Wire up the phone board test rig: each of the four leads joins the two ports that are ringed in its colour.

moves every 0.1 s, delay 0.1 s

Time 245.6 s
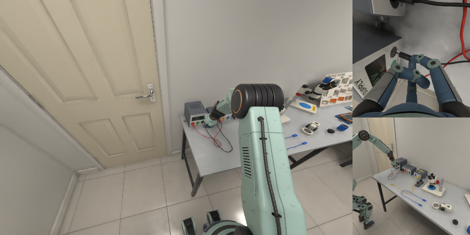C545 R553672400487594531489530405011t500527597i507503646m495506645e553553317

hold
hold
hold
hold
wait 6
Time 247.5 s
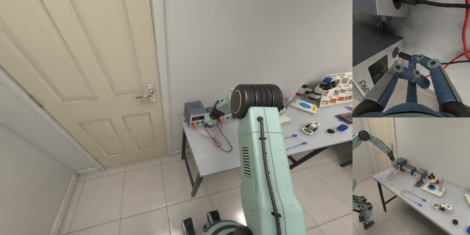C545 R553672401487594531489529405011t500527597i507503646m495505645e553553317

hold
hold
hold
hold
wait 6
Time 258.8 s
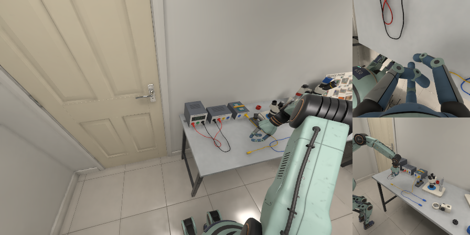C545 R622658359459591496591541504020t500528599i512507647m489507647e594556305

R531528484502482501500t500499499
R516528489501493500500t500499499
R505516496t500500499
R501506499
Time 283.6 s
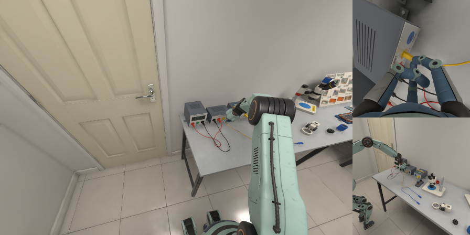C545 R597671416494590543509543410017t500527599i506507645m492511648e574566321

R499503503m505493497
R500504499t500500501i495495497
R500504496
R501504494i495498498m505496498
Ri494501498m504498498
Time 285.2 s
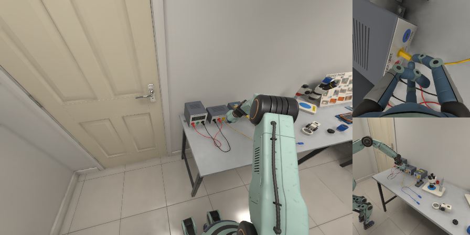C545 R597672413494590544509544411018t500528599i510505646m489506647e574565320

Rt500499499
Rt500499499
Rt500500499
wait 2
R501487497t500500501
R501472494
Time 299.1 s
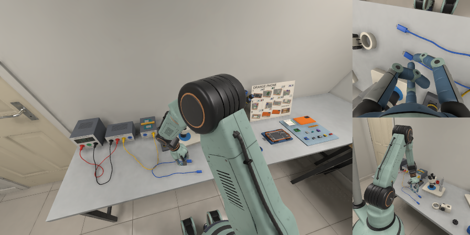C545 R510670329543590498410543504020t500527598i512507646m488507647e514538296

R497519513
R499508506500499500500t500499499
Rt500499499
Rt500499499
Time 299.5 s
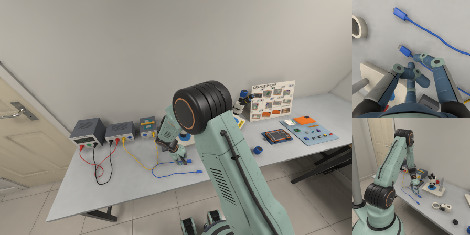C545 R509677333542591501409542497020t500527599i512507646m488507647e511544300

Rt500500499
R501501501
R503501501t500501500
R504502501t500500501
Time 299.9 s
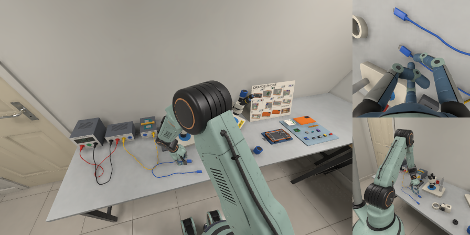C545 R509677334542591501409542497020t500527598i512507646m488507647e511544300

R504502501t500500502
R504502501t500500502
R504502501
R504503501t500500498
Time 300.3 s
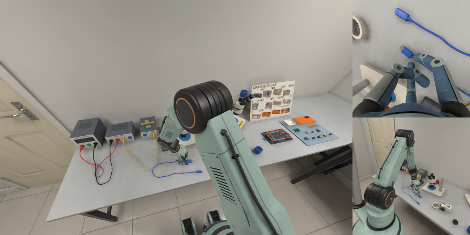C545 R511678334542591501409542497020t500527600i512507646m488507647e512544301

R503503502
R502503501
R501503500
R501504500
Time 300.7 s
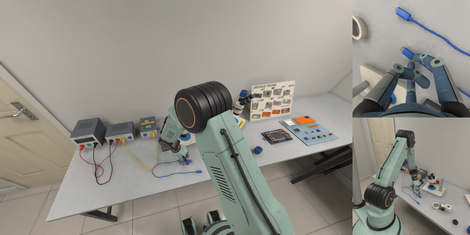C545 R512679334542591501409542497020t500527598i512507646m488507647e512545301

R500504500t500500501
R500504500
R500504500t500500502
R500504500t500501502
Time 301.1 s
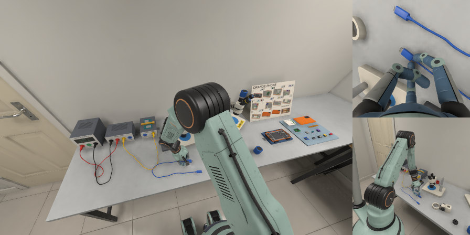C545 R513681335542591501409542497020t500527598i512507646m488507647e512546302

R500504500
R500503500t500500498
Rt500499499
R500500500t500499499i500501501m500501501
Rt500499499m500502501
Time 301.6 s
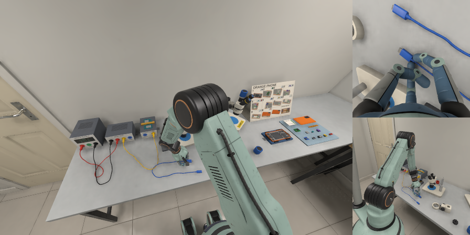C545 R512682335542591501409542497020t500527599i512506646m488506646e511547303

Rt500500499
Rm500503501
Rt500500501
Rt500500502i500502501
Ri494498499m507498499
hold
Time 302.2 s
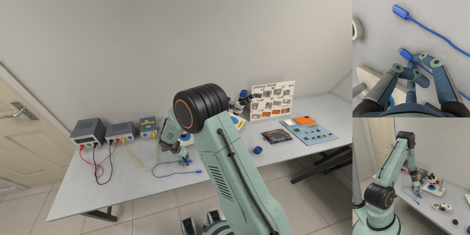C545 R512682335542591501409542497020t500527599i512507647m489507647e511547303

Rt500500498
R501500500m503500499
hold
hold
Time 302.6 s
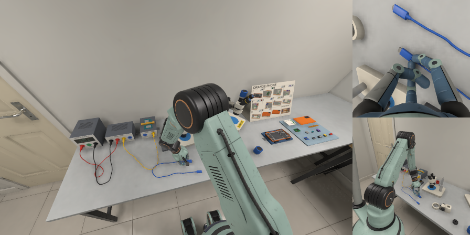C545 R513682335542591501409542497015t500527598i509505647m492505647e511547303

Rm503500499
Rt500500501m504499499
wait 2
Rt500501502i492495496m504496497
Ri492495495m505495496
Rt500500499i492495495m506494496
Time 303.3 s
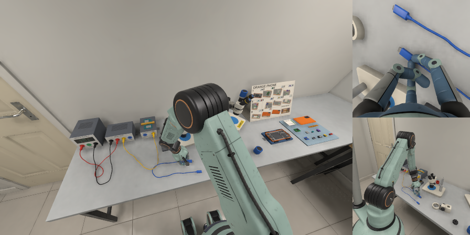C545 R513682335542591501409542497013t500528600i507503646m493504647e511547303

Rt500499499i491496495m507495495
Ri490498495m508498495
Rt500499499i490500495m509501496
hold
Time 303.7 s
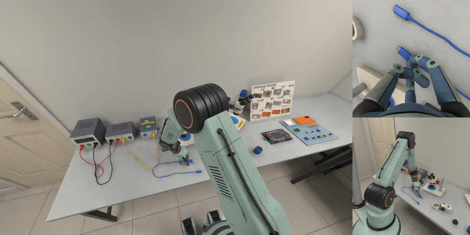C545 R513682335542591501409542497010t500527599i505500645m494500645e511547303

hold
hold
R496488500
R490476500501497500500
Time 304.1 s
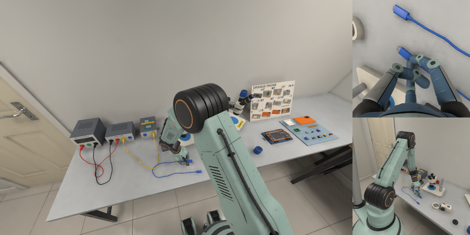C545 R513681334542591501409542497010t500527598i505502645m494501645e511547303

R482472501501487500500
R476474501500477500500
R471479501500473500500
R470484501500472500500
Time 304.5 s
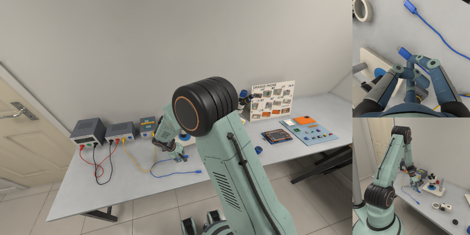C545 R505671335541591510411542481010t500526598i505502645m494501645e511539295

R469487502500472500500
R468489503500471500500
R467491503500471500500
R467492503500472500500
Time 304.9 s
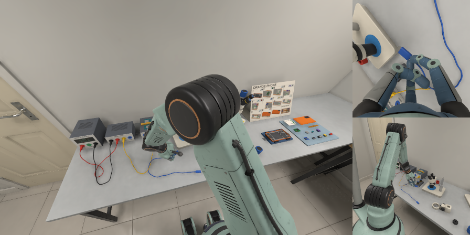C545 R489664337532591528431542441010t500527598i505502645m494501645e509535289

R467494503500472500500
R467495503500471500500
R466496504500471501500
R467496504500471501500
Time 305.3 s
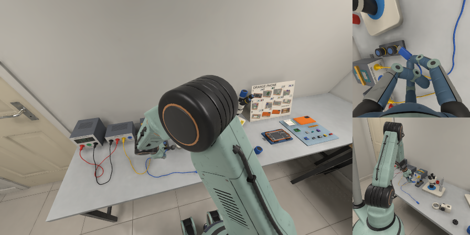C545 R474661338518590539462543418010t500526598i505502645m494501645e506534285

R466497504500471500500
R466498505500472500500
R465500506500471501500
R465501506500473501500
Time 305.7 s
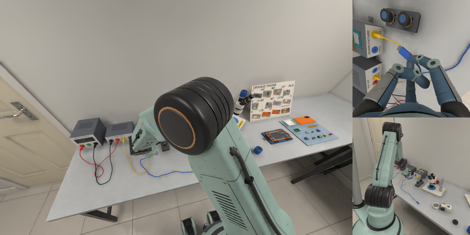C545 R459660340501591542500542409010t500527598i505502645m494501645e505534284

R456502508500482501500
R448504511500492501500
R446508513
R446511515
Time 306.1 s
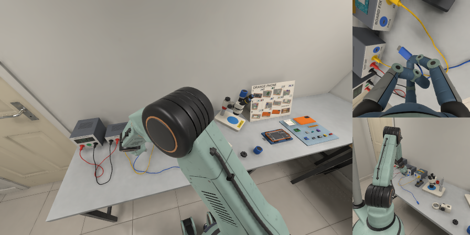C545 R442661343491591541520542412010t500527598i505502645m494501645e498540286

R452517520
R460521524
R472517528
R486509528
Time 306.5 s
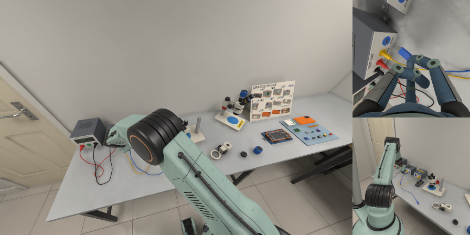C545 R419669353491591541520542412010t500526598i505502645m494501645e486557290

R496503518
hold
R500499501
hold
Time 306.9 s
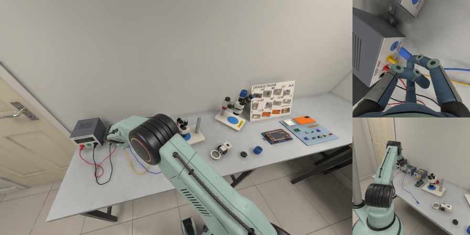C545 R417671359490591541520542412010t500527598i505502645m494501645e484564293

hold
R498503501
R495505501
R496504502
R498502503
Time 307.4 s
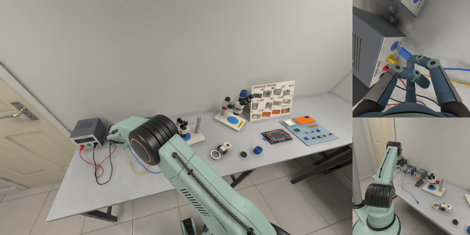C545 R416672359490590541520543412010t500527598i505502645m494501645e483566294

R499500503
hold
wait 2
R501500501
R500500502
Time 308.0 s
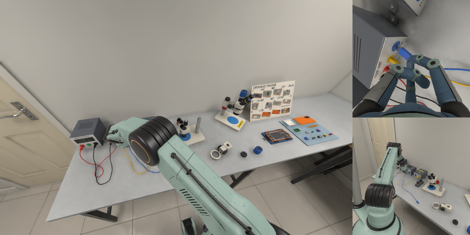C545 R416672360490590541520543412010t500527598i505502645m494501645e483567294

R500500503
R499500503
R499500504
R499500504
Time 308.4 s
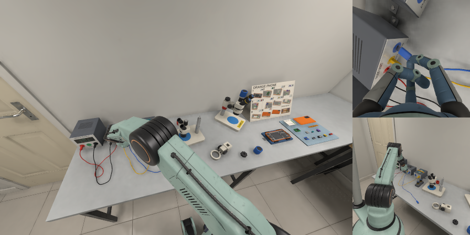C545 R416672361490590541520543412010t500527598i505502645m494501645e483568294

Rt500501503
Rt500501502
Rt500500499m508498496
hold
